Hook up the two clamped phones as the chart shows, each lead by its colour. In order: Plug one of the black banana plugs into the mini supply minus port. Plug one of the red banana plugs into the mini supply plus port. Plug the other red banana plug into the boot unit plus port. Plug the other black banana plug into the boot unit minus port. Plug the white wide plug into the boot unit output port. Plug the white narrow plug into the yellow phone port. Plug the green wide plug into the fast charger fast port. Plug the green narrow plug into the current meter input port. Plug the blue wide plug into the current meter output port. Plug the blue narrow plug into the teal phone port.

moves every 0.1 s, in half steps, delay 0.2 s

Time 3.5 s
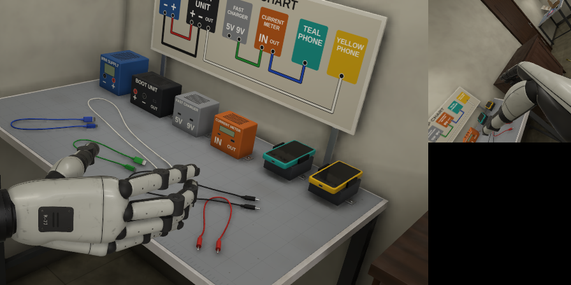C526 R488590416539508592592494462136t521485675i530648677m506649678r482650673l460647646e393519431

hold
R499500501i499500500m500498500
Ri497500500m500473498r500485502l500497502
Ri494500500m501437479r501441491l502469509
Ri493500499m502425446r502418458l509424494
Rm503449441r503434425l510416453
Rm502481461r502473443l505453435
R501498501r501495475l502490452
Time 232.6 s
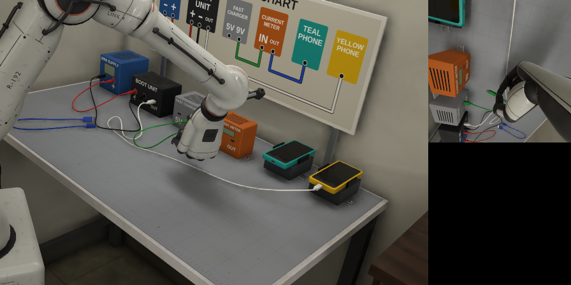C526 R507647568458531585510595470000t525556655i527576657m510564589r486561580l468559572e447545476

R506510506
R501506501t501507497i501493496
Rt500505498i500495498
Rt500504498i500496498m500499501
Ri501496498r500500501l501500501
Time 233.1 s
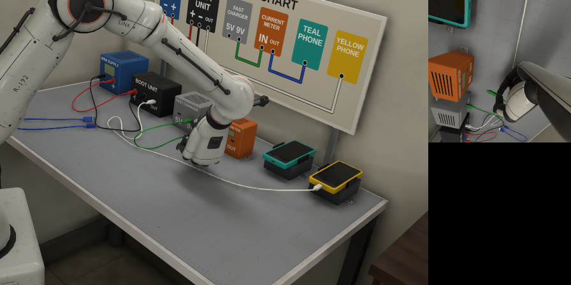C526 R508650570457529586510596472000t524556655i526576657m510564589r486561580l468559572e450547478

Rm500499502
Rr500499501
hold
hold
R510502510503490508500
R520508520506480514500
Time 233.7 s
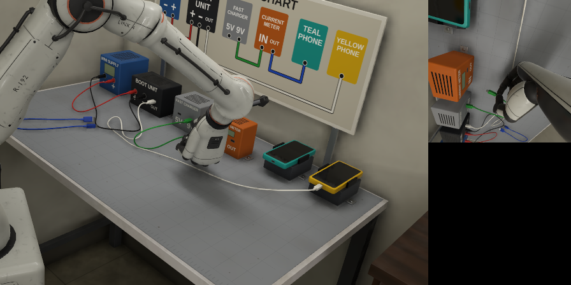C526 R508650570458529586510596472000t524556655i527576657m510563591r486560581l469559573e450547477

R524512521507480516500t501505498i501495497
R520508517506484514500t501506497i501494496m500501499r499501499
R516506515504488510500t501507497i501493496
R513504513504494504500t501508496m500501499l501500499
R507502507i502492496r500500499
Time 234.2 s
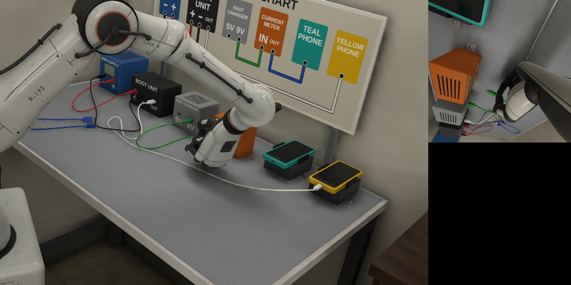C526 R513652574442521579502597476000t524556655i526576657m510564590r485561580l469559573e464561484

R504498504m500500499l500500499
R501498501t501505497i501495497
Rt500504498l501500500
Ri500496498m500500501r500500501l501500501
hold
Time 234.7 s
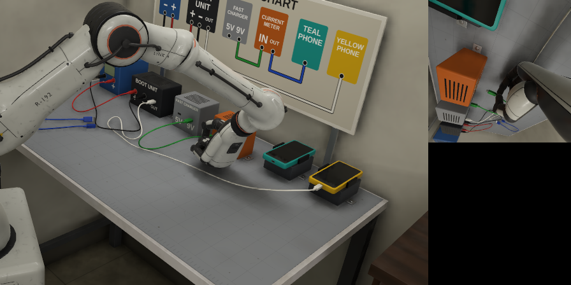C526 R514652576441519578502597478000t525556655i527575657m510564589r485561580l468559572e465563485

Rm500499502l501500501
hold
hold
R503498503500500503500
R507498510
R509500511500498503500
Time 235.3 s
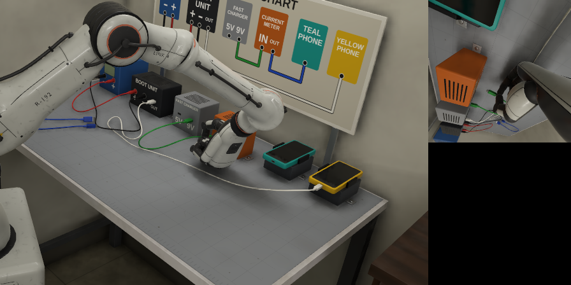C526 R514652576441519579501597478000t524556655i526575657m510563591r486561581l469559573e466563485

R509500511
R510500510t501505497i501495497m500501499
R510500510501500501500t501506497i501494497r500500499
R509500508t501507497i501493496l500500499
R507500510501500501500t501508496m500500499
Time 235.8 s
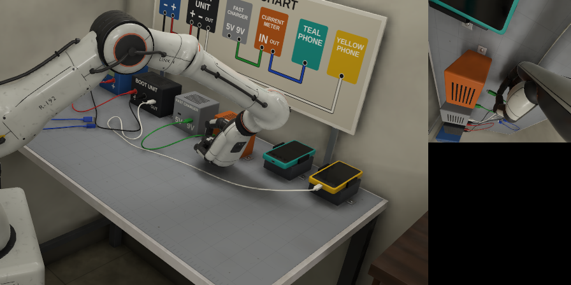C526 R517652579440518578500597477000t524556655i526575657m510564590r486561581l469559573e468568488

R504500507t501509496i502492495r500501499
R504500504501500501500
R504500504
R504500504
R501500504
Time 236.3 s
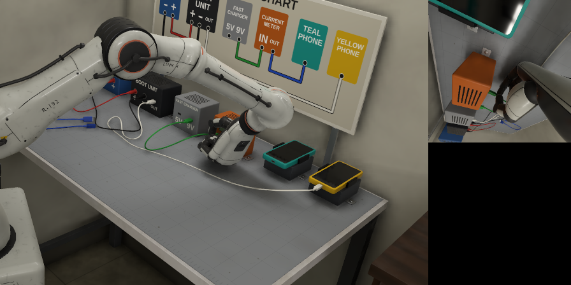C526 R519652581440517578498597477000t524556655i527575657m510564589r486561580l468559572e470570489

R501500504
R503500503
R503500503
hold
hold
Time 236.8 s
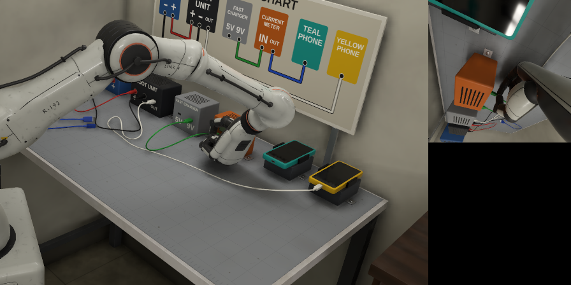C526 R520652582440517578498597477000t524556655i527575657m510564589r486561580l468559572e470572489

hold
R500500500
R497500500
hold
R499500501503498500500
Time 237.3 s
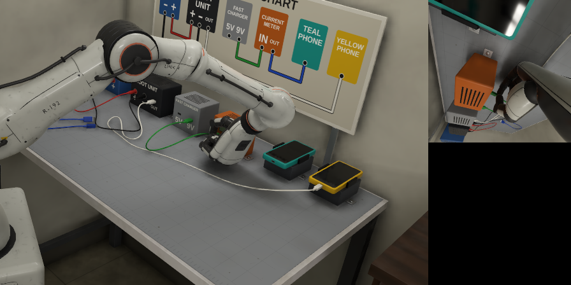C526 R520652582440518578498597477000t524556655i527575657m510564589r486561580l468559572e470571489

hold
R500500503
R501500504
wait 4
R500500503503498503500
R500498500501498507500
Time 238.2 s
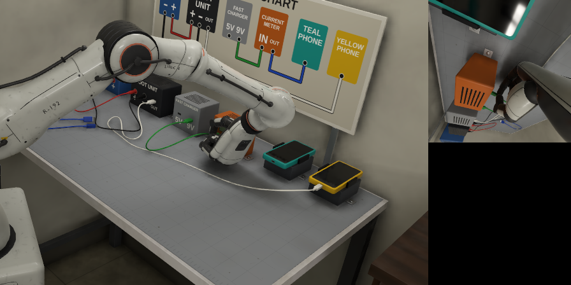C526 R520652582440518578498597477000t523556655i527575657m510564589r486561580l468559572e470572489

R500498500503500511500
R500498500503500511500
R500498500504500510500
R500498500504500510500
R501500501
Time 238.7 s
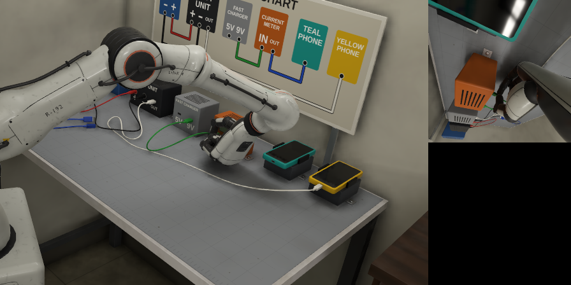C526 R520652582438513578491597477000t524556655i527575657m510564589r486561580l468559572e473575490

R500500503
R500500503
hold
R501500504
hold
R500500503
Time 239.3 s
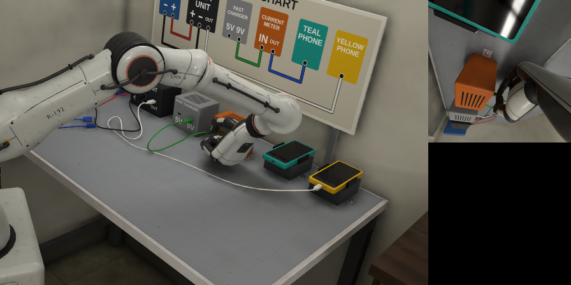C526 R520651582438511578489597477000t524556655i527575657m510564589r486561580l468559572e474577490

hold
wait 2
R499500501500500503500
hold
hold
R500500503
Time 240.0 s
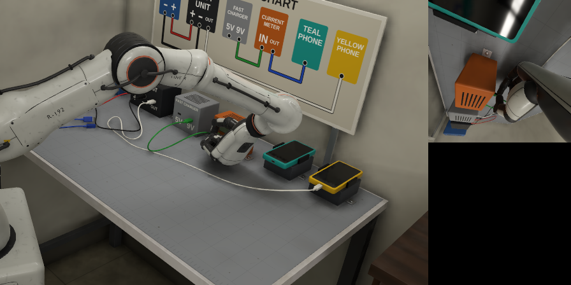C526 R520651582438512578488596476000t524556655i527575657m510564589r486561580l468559572e474577490

hold
R501500504
hold
hold
hold
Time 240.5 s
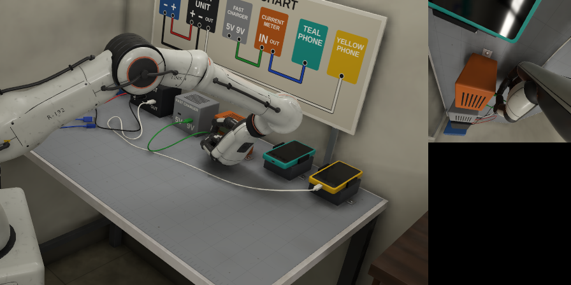C526 R520651582438511578488596476000t523556655i527576657m510564589r486561580l468559572e474578490

hold
R501500504497500497500
R501502504494500494500
R503502503496500493500
R503502503496500493500
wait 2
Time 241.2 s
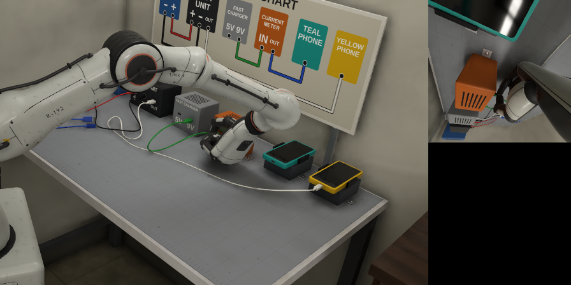C526 R520652583439516577491596473000t523556655i527576657m510564589r486561580l468559572e473576491

hold
Rt504511494i502489493
Rt504516491i503484490m499500501l501500501
R503502503497500497500t504518490i503482489m499500500l501500500
R503502503496500496500
R501502504496500493500t505518490i504482488
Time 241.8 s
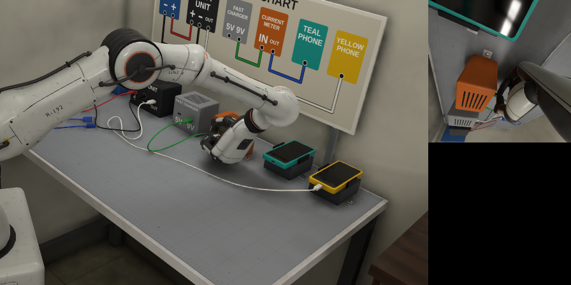C526 R520652583439518577493596472000t522557655i526576658m509564590r486561580l469559573e472575491

R503502506496498493500
R503502506494498494500
R503502506494500494500
hold
hold
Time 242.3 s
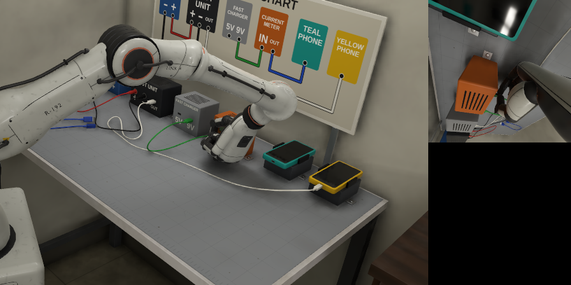C526 R520653583440525576498594467000t521557655i526576658m509564589r486561580l469559572e471574492

R500500506
hold
hold
R503500506
R503500506501500501500
R504500507
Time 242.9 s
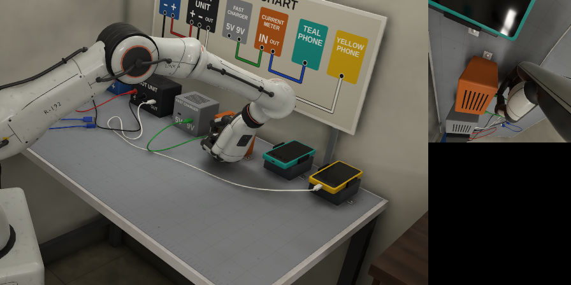C526 R521654583441526576499594466000t520557655i526576658m509564589r486561580l469559572e470573492

R503502506501498501500
hold
hold
hold
R501502504
